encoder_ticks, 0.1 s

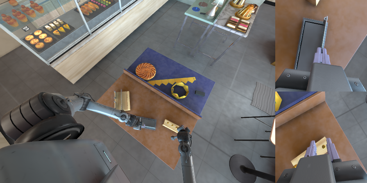R joints 16 23 -50 75 0 -50 59, 528 -176 128, 53 -5 -85, -10 -99 0, 32. L joints 2 33 -62 91 -10 -33 26, 290 74 80, 30 -38 -88, -78 -62 0, 2. Torso joints 711. Base. Camera 199 45 1021, 27 31 -91, 75 -66 0
2229,2311,1479,2906,2051,1479,2714,32,2067,2428,1346,3087,1939,1667,2339,2,711,0,0,2048

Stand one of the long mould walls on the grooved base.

2229,2311,1479,2906,2051,1479,2714,32,2066,2428,1346,3087,1940,1667,2339,15,711,0,0,2048
